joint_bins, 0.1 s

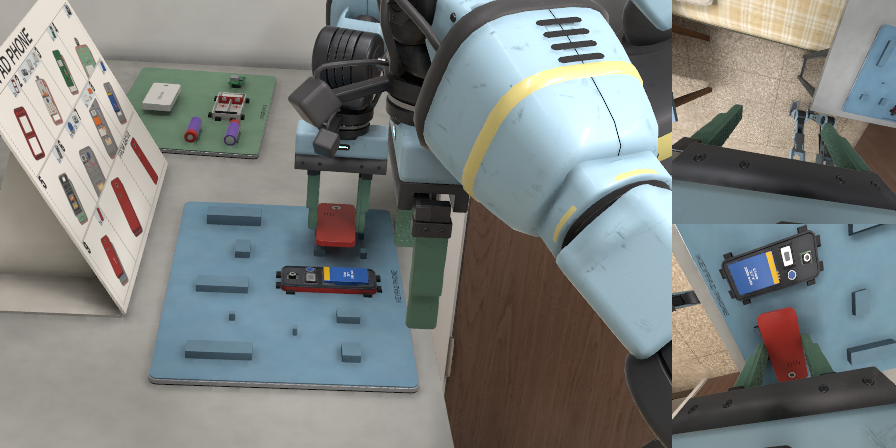R joints 138 56 -112 127 -88 77 -18, 414 -237 848, 0 1 -100, 100 -4 0, 47. L joints 145 63 -77 119 118 -113 63, 382 300 1076, 0 0 -100, 0 -100 0, 110. Torso joints 341. Base. Camera 479 1017 1467, -5 -89 -45, -100 2 6

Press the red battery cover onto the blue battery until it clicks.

126 122 131 127 128 129 100 98 128 128 128 128 128 128 128 255 128 128 128 128
